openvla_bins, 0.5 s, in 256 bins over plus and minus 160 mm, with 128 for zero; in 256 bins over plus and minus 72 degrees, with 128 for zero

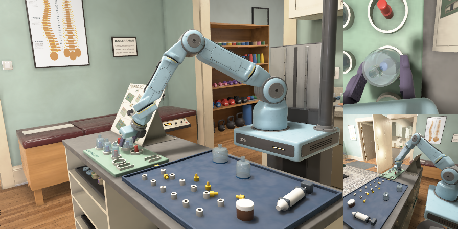R -174 116 1219, -36 75 56, 71 -17 68, 51. Base. Camera 373, -6 -98 -18

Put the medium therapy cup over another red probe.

128 128 129 128 128 128 233 128 128 128
